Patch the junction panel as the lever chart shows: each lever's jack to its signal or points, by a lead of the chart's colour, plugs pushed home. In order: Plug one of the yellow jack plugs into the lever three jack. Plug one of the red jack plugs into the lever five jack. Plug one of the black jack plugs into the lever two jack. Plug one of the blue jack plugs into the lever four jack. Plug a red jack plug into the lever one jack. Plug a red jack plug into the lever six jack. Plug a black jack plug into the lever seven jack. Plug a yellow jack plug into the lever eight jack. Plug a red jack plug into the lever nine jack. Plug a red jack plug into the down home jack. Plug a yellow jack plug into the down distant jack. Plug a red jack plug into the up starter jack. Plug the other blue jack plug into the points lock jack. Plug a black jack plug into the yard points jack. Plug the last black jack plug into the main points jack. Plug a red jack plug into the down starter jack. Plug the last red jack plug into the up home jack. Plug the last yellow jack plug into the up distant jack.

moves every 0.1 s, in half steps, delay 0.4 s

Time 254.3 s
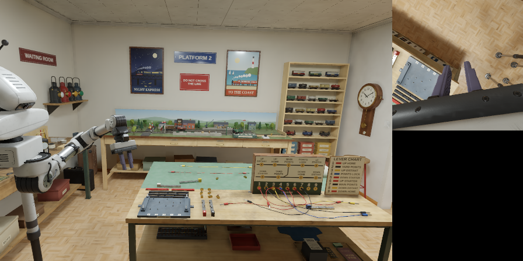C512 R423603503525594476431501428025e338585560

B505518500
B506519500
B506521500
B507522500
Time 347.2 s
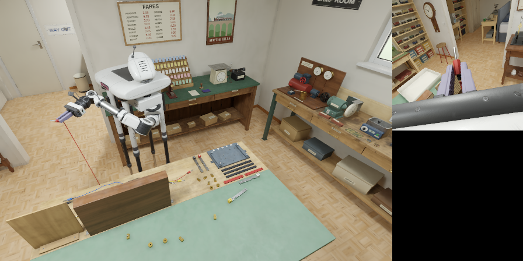C537 R316658479452519414413500549013e422688508

R499486497
R500502500499500502500
R499502502
hold
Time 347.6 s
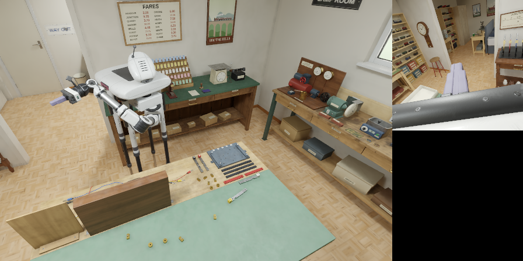C537 R315633481440507420420500560000e419684509

hold
hold
R500500500
hold
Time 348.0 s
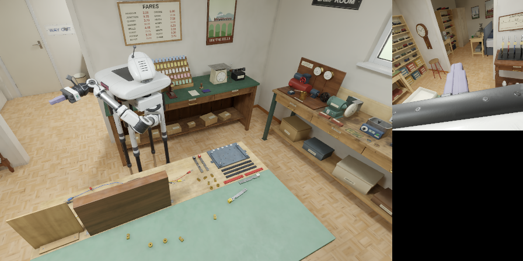C537 R315632481440506420420500560000e419685509

hold
hold
hold
hold
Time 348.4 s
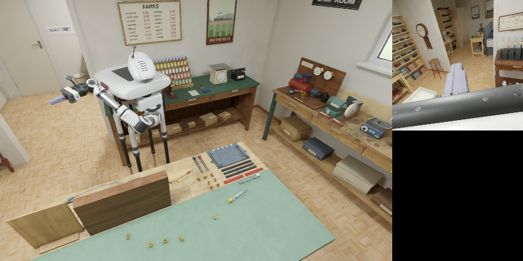C537 R315632481440506420420500560000e419685509

hold
hold
hold
hold
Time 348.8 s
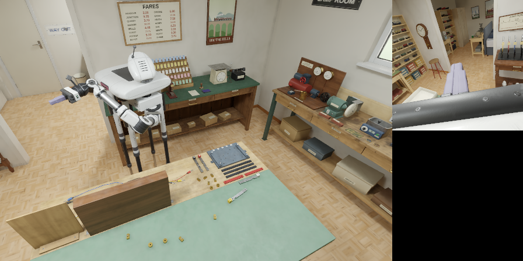C537 R315632481440506420420500560000e419685509

hold
E495502
E476508
E445518
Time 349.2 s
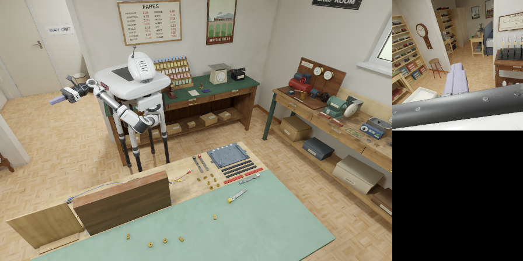C537 R315632481440506420420500560000e419685509

E410528
E382537
E367542
E366543
E381538
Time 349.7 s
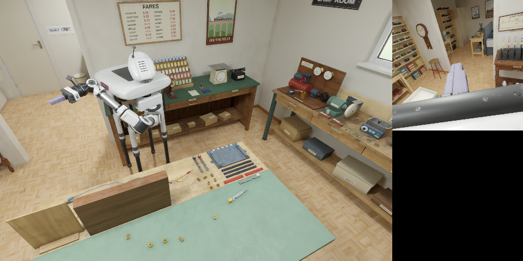C537 R315632481440506420420500560000e419685509

E409529
E446517
hold
hold
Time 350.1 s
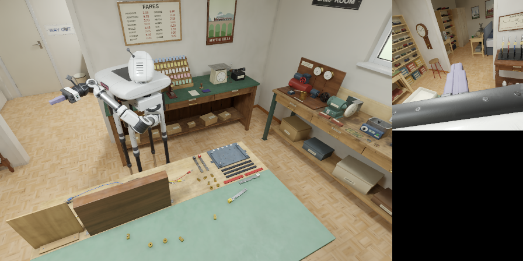C537 R315632481440506420420500560000e419685509

hold
hold
hold
hold
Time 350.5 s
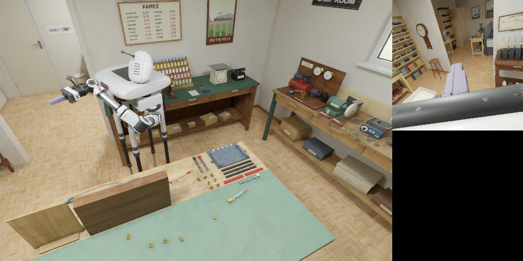C537 R315632481440506420420500560000e419685509

E502500
E520500
E550500
E586500
E613500
E626500
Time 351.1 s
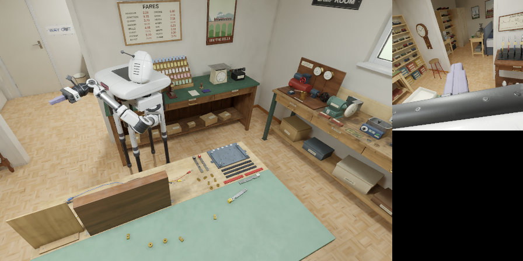C537 R315632481440506420420500560000e419685509

E621500
E599500
E564500
hold
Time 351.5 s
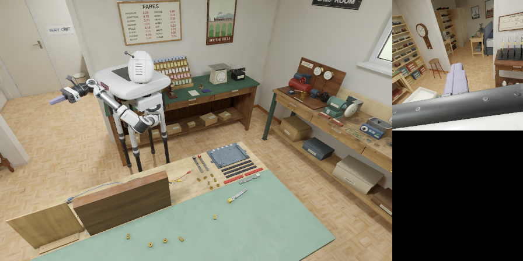C537 R315632481440506420420500560000e419685509

hold
hold
hold
hold
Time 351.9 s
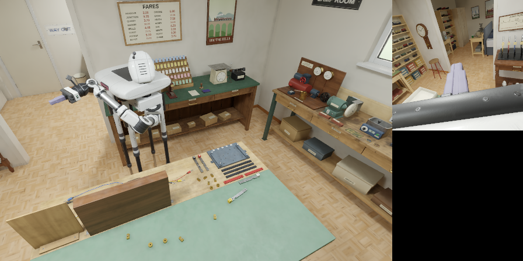C537 R315632481440506420420500560000e419685509

hold
R493514510503498497540
R485534522510496493540
R473564540517494488540
R462590553524492482540
R455606563529490480540
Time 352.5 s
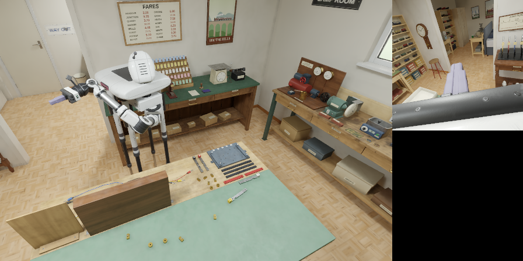C537 R315632481440506420420500560000e419685509

R454610567532490479540e429498511
R453610569532490479540e422504512
R451612568533490480540e419508513
R453612569533488480539e418514515
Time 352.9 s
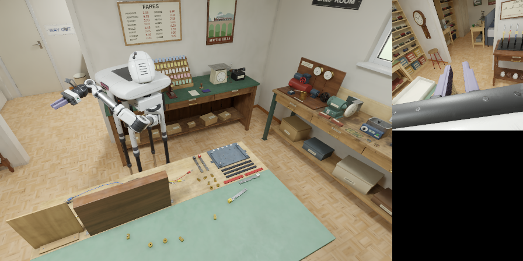C537 R310645488444520419418500557028e414683510

R453612569533488480500e417522517
R453612569533490482500e416530519
R453610569534490483500e427522524
R455610569534490483500e435516527
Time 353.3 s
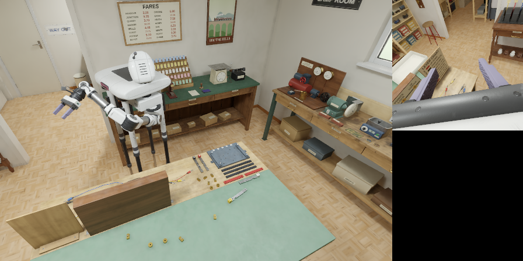C537 R302665501454542422414500551078e398684513

R455608569534490485500e441514528
R458600562532490488500e449516525
R465584552527492488500e455522521
R476560537519496491500e468512516
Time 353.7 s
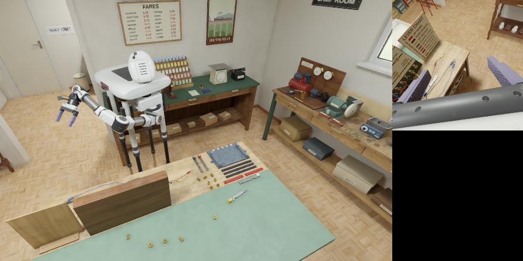C537 R292689515467565432410500543110e381689517

R485538524513498495500e486496511
R493516510e497492505
Re499496502
hold
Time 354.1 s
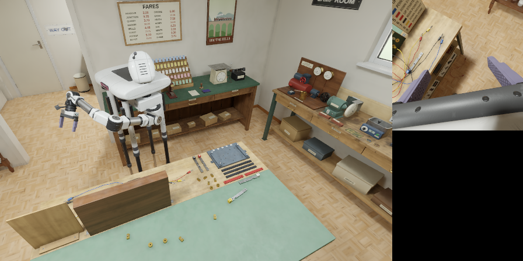C537 R282713530481583448406500535110e370692522

hold
R500500500 E501498
E508483
E519459
E529438
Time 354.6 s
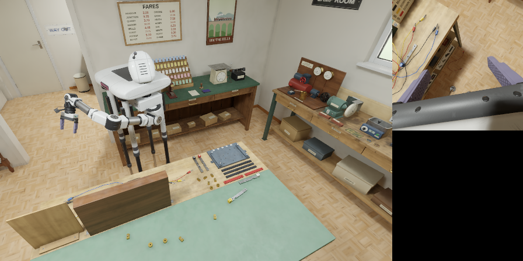C537 R280718533483587453406500534110e368692524

E531435
E522453
hold
hold
hold
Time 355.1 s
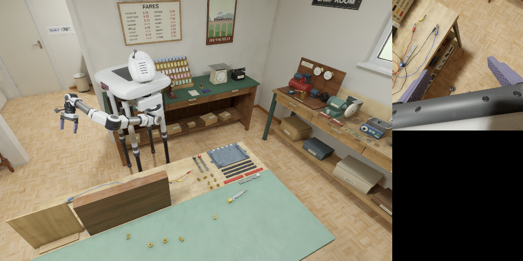C537 R280718533483587453406500534110e368692524

hold
hold
hold
hold
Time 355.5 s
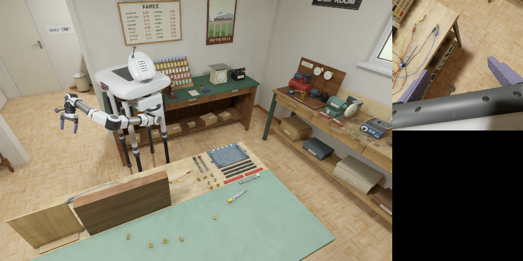C537 R280718533483587453406500534110e368692524

B497498502
B492495506
B486491512
B480488516
B474484521
B468480525
B463477529
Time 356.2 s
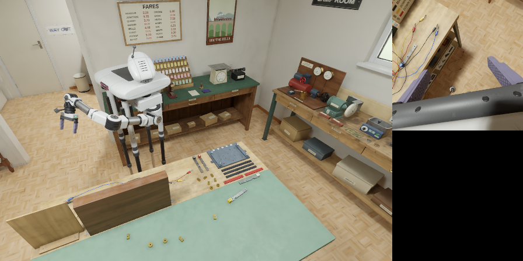C537 R279718532483587453406500534110e367692524

B459474533
B455471536
B452468539
B448466542
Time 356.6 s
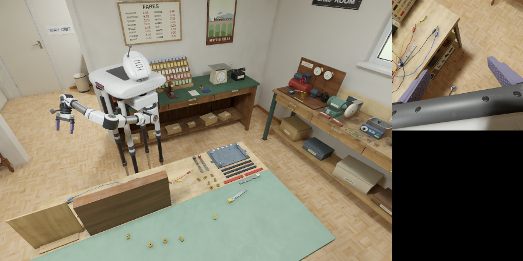C537 R274718530485587452404500529110e362692526

B445464545
B442462547
B441460549
B439459550
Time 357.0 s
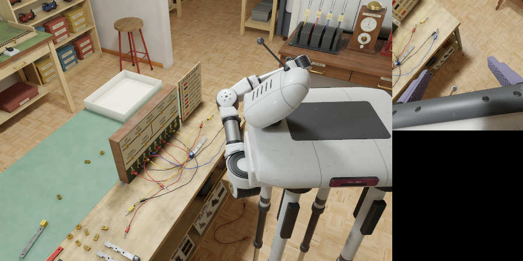C541 R593743598478587545590500544110e525717541

B438459550
B438459551
B438459551
B439460550
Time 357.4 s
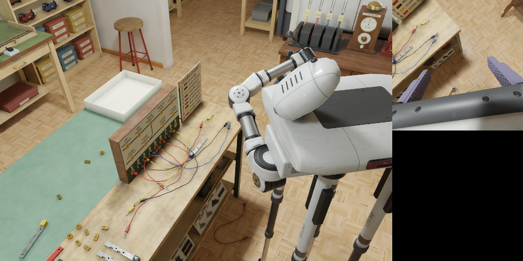C541 R597743611473587542584500554110e538717547

B440461548
B442462547
B445463545
B448465543
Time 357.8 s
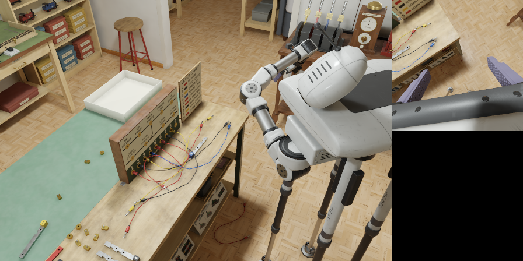C541 R599743630466587537574500567110e551717556

B451468540
B454471537
B458473534
B463476530
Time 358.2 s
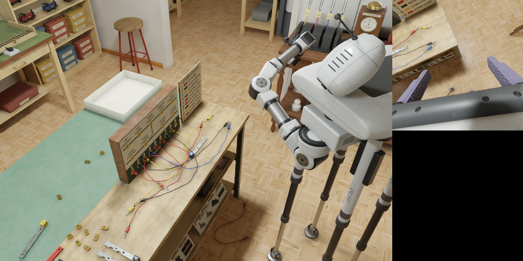C541 R600743646461587532564500577110e562717565

B469480525
B474484521
B479487517
B484491512
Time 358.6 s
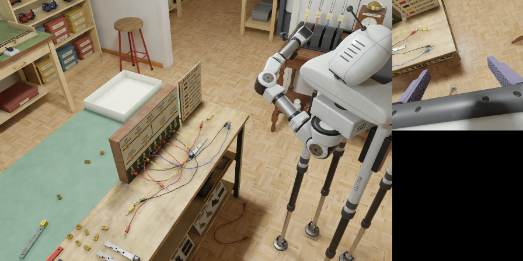C541 R598743659458587527555500584110e569717574

R500500500 B491494507
hold
hold
hold
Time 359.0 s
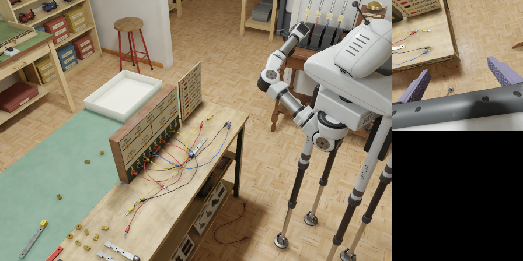C541 R596743666456587524549500587110e573717580

hold
hold
hold
R499502497500502500500
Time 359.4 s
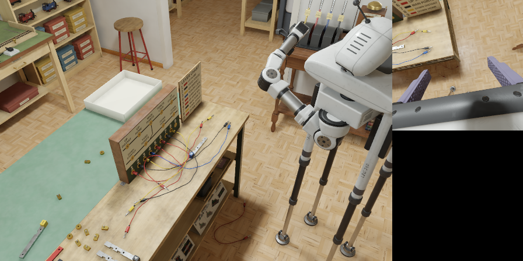C541 R596743667456587524548500588110e574717581

R498516490499508497500
R496534481497516497500
R488564464494532493500
R484592447491546490500
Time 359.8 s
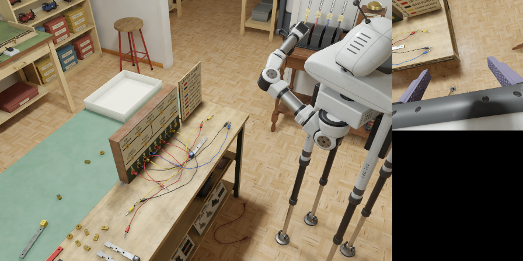C541 R596743667456587524548500588110e574717581

R483608435490554489500
R484614434488558488500
R484616434487560490500e436592417
R482616433486558492500e450594421
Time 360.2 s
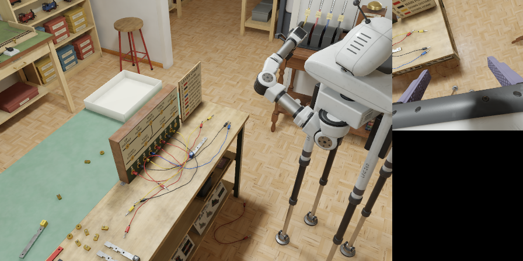C541 R595751663462588527559501581110e567722576

R483616431484558493500
R483616431483558495500
R482616433486556498500
R480616432489552500500
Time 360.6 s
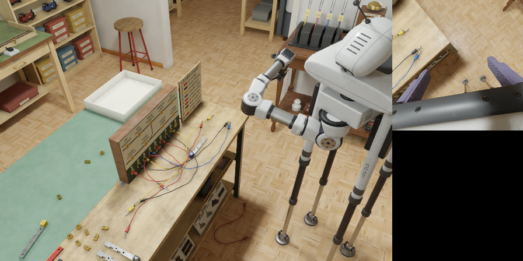C541 R591775649481593531587501550110e551739559

R480616432493548501500
R477614433496542500460
R475614432500538500460
R475614434504534500460
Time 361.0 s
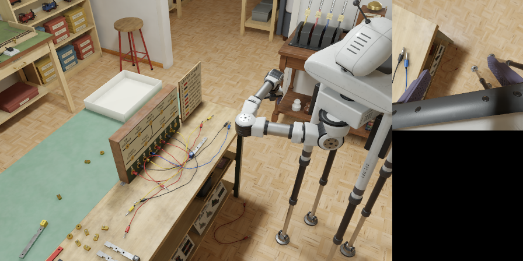C541 R588800635497597525600500510110e544755543

R475612434507528499460
R475610434511524496471
R472610435513520495500
R470610434516516494500
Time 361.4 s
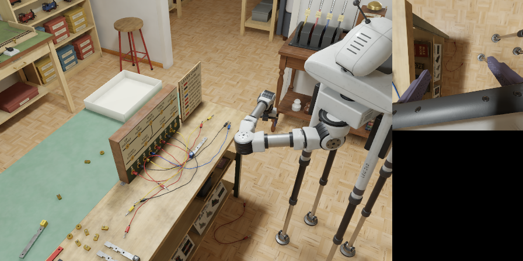C541 R584821622504598522598500481109e543767525

R470610434517514492500
R469610436520510489500
R469610436520510489500
R469608436520510489500e550540437
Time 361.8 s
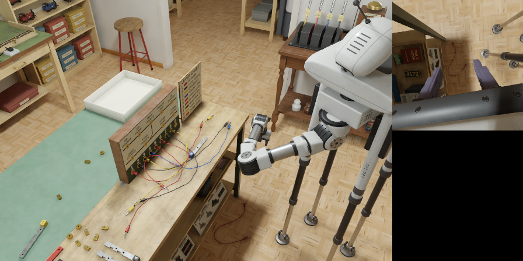C541 R578848606512595528592500460059e547778504

R469608436520508489500e551544450
R470608434521508487500e555554461
R468608433520510489500e564568474
R469608436518510488500e570580490
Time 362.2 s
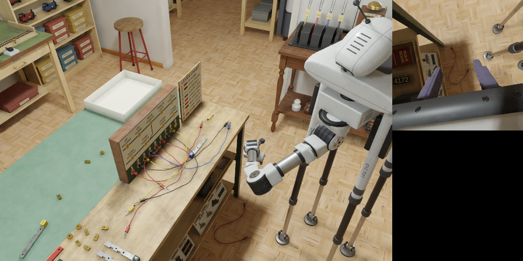C541 R572872592522589539588500452059e557787485

R473598442518508488500
R478584451516508489500
R483558464511506494500
R492536479505504498500
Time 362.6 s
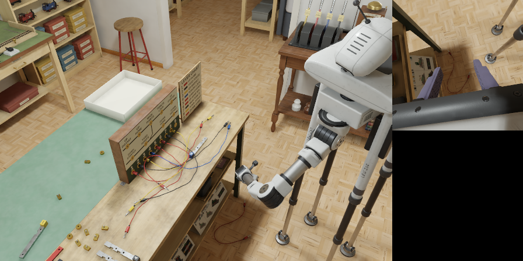C541 R565895578532580550585500447059e569798477

R496518489
R500506496500500500500
hold
hold
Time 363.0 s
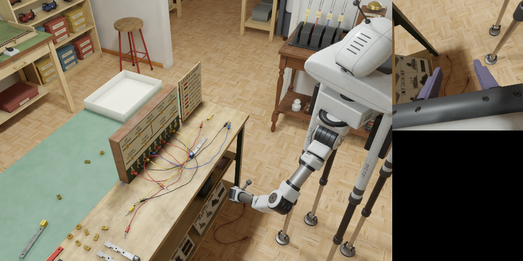C541 R561911568540572557582499443059e580813480

hold
R499504502
R499510502e499510502
R500516500e500518500
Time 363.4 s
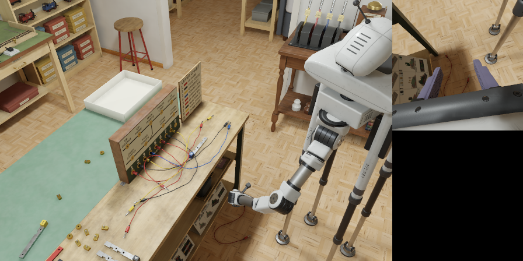C541 R561914566541571558581500442059e581814481

R500522500e499524497
R500528500e500528500
R500534500e500536500
R500540500e499540502
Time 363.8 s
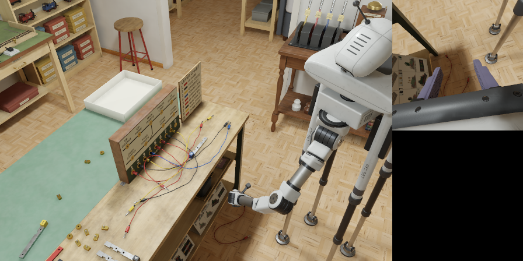C541 R560916567541571558581500442059e581815481

R500548500e500544504
R500550500e501546507
R498548499e500544504
R498544499e499544502
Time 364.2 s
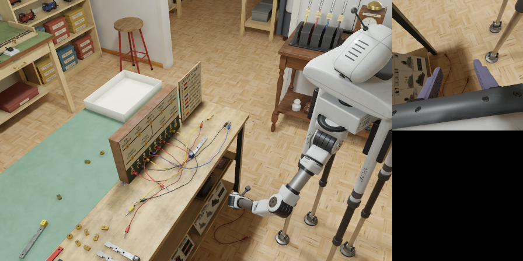C541 R560922566541571558581500442059e581821481

R500542500e500542500
R500540500e500542500
R500540500e500542500
R500540500e499540497
